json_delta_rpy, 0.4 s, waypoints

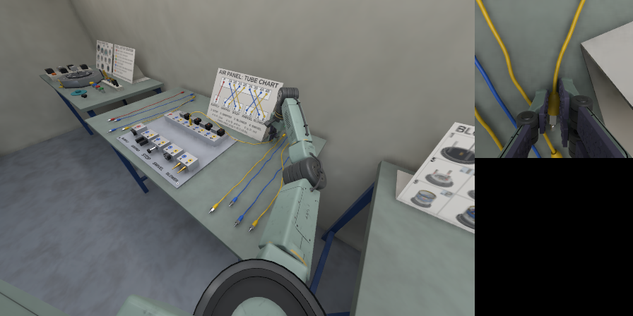R 937 44 839, 10 10 -99, 66 73 14, 11. Base. Camera 234 24 1351, 69 21 -69, 30 -95 0

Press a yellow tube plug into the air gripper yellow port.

{"arm": {"position": {"x": -4.4, "y": 0.7, "z": 19.4}, "rotation": {"roll": 0.0, "pitch": -0.1, "yaw": 0.0}, "grip": 0.00}, "base": {"forward": -0.1, "left": 0.2, "turn_left": 0.0}}
